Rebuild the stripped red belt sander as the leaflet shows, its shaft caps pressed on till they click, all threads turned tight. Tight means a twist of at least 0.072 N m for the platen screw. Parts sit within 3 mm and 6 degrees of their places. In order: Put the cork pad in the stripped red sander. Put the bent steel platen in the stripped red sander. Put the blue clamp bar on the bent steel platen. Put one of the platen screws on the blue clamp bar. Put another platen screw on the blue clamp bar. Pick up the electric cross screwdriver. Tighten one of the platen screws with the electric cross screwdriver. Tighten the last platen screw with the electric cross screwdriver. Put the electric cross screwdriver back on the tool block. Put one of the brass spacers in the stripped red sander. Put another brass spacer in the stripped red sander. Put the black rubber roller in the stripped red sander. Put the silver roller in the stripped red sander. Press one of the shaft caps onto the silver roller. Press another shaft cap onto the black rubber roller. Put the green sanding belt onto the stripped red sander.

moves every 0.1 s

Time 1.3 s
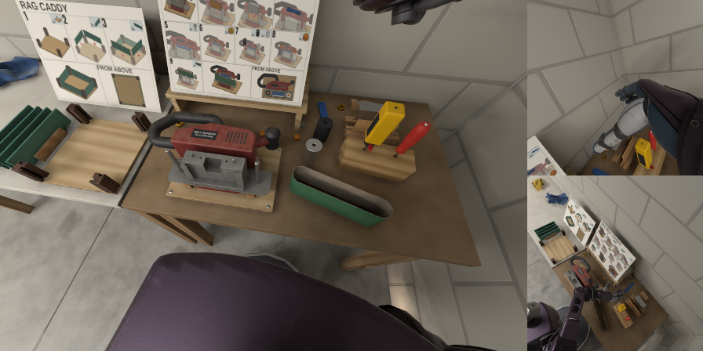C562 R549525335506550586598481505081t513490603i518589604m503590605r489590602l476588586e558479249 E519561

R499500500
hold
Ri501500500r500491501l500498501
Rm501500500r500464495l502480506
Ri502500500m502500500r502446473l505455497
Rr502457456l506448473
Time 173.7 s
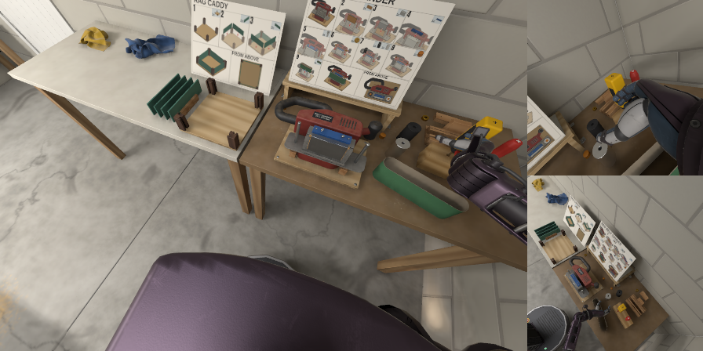C562 R628605333503547588600500497062t512503605i518577606m504576605r490577602l477578590e615570231 E519561

R520504496508518499500e493522506
R520504496509518499500e491526506
R521504496509518498500e489527508
R521505496508519497500e487528510
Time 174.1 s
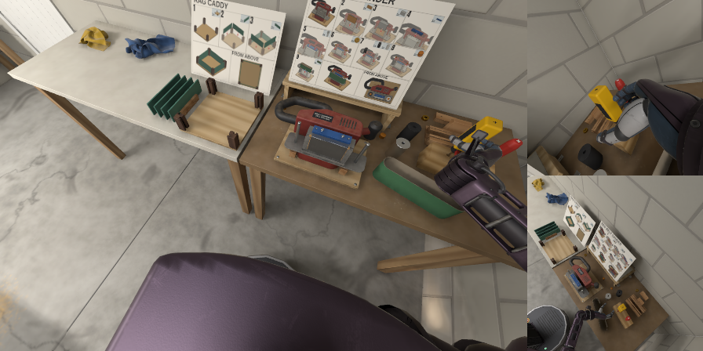C562 R638607331527536589596500471062t512503605i518577606m504576605r490577602l477578590e612580234 E519561

R520504497507519497500e486527513
R519504498507517497500e485526514
R519504500506514497500e485522515
R516505506504509497500e486517515
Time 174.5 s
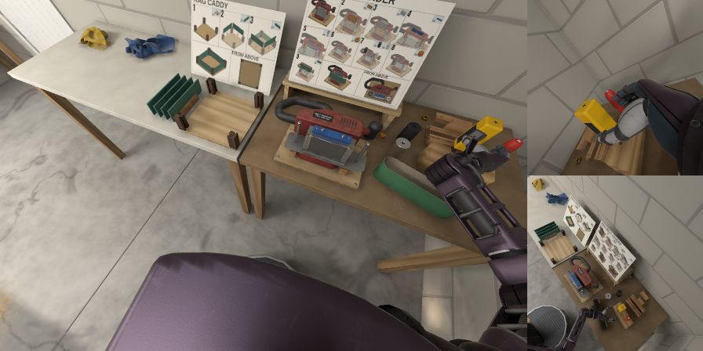C562 R647608331547527584587500451062t512503605i518577606m504576605r490577602l477578590e606590239 E519561

R512504509e488513514
R507502508e492509509
R503501504e495505505
R501500502500500500500e496505503
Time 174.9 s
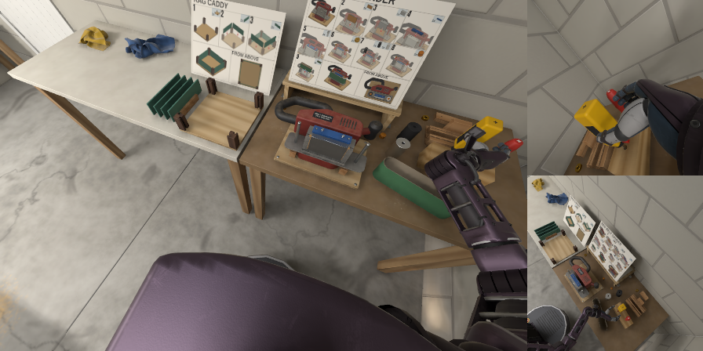C562 R650610334549526583586500450062t512503605i518577606m504576605r490577602l477578590e602594243 E519561

Re497504501
hold
hold
hold
R503501506e495503508
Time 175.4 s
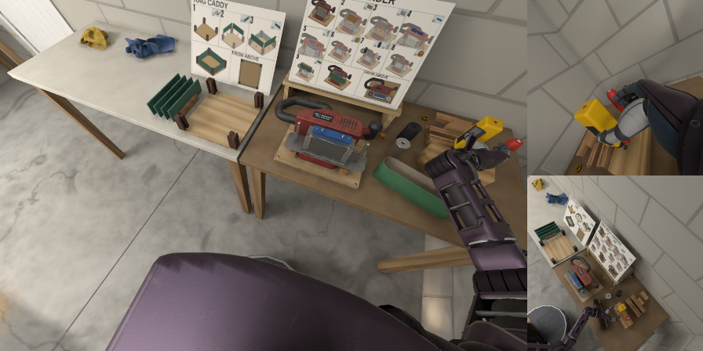C562 R650610334549526583586500449062t512503605i518577606m504576605r490577602l477578590e601595243 E519561

R507503513e489507516
R509505516e487507520
R508505515e488506519
R507504512e490504518
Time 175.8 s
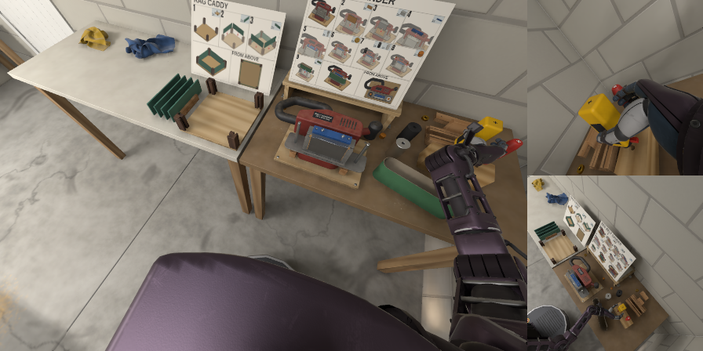C562 R654612339549526583586500449062t512503605i518577606m504576605r490577602l477578590e597597250 E519561

R506502511e491501517
R505502511e492499516
R504502510e492499515
R502501506
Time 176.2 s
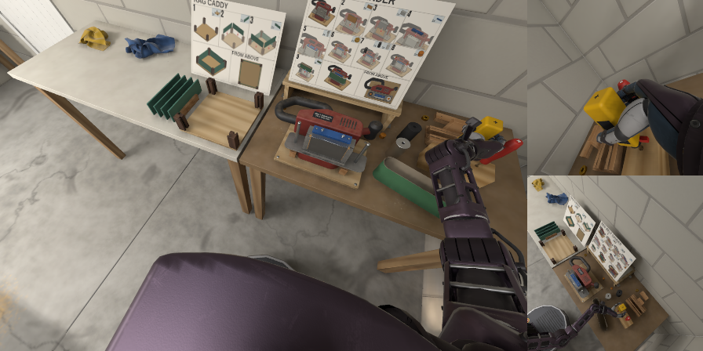C562 R657613344549526583586500450062t512503605i518577606m504576605r490577602l477578590e593597257 E519561

hold
hold
Rt500503500i500496500m500494500r500494500l500492502
R499499499t500509500i500489500m500488500r500488500l500485501
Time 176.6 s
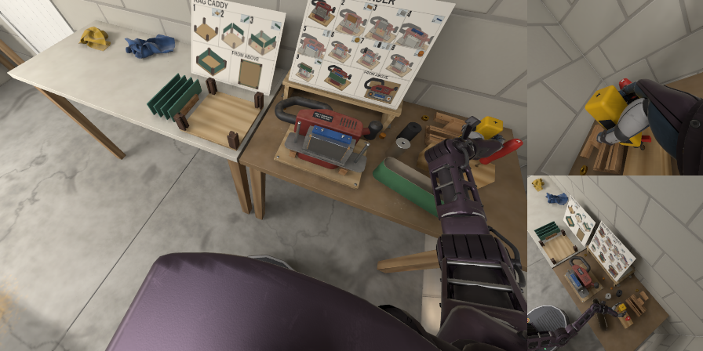C562 R657613345549526583586500450058t513504605i518575606m504573605r490574602l477574592e593597258 E519561

Rt500509500m500488500r500488500
Rt500509500i500490500m500490500r500489500l500496500
Rt500509500i500495500r500495500l500498500
Rt500498500m500499500r500496500l500497500
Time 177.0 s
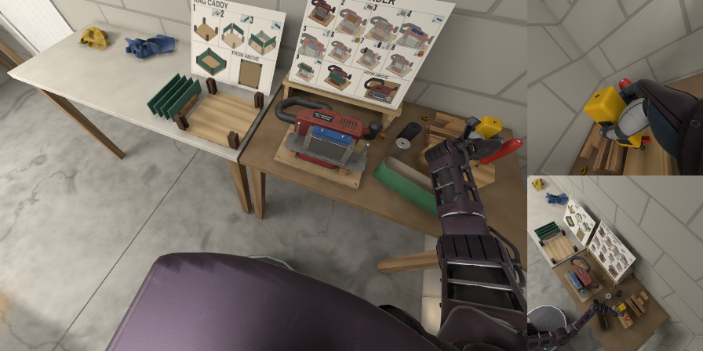C562 R657614345549526583586500450040t512512605i518564606m504563606r490563603l477564592e593597258 E519561

Rt501513498i500493499m500496499r500498499l500495500
Rt502529492i499485496m500492497r500496499
Rt504541485i499480494m500489496r500495499
Rt504539485
Rt504540484i500477493m500485496l501497500
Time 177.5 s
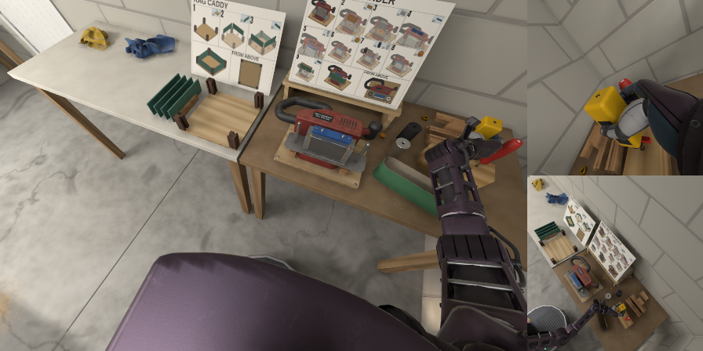C562 R657614345549526583586500449036t513514605i517562605m503563605r489563602l476562592e593597258 E519561

Rt503536487i500478494m500486497
Rt502530490i500482495m501488497l501498500
R498497500t501523494i500487497m501491498r500497499
R498490500t500515497i500491498m500493498r500498500l500499500
